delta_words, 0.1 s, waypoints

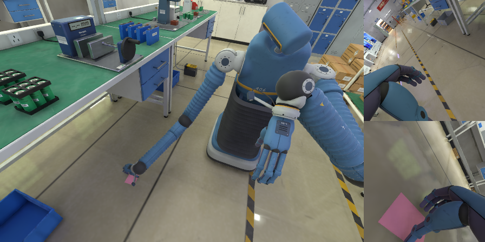R -284 1153 651, 7 97 22, -93 -2 36, 70, tips 15 0 143, 23 84 142, 6 85 142, -11 85 137. L 271 412 302, 0 100 0, 35 0 94, 116, tips 15 27 139, 23 -111 142, 6 -111 142, -10 -112 137. Camera 1181, 5 67 75, 100 -8 0

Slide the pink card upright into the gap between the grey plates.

R right 1 down 9 near 1 tipaway 2 tipleft 1 close 1t500500500i500500500m500499500r500500500 L left 1 down 1 tipaway 0
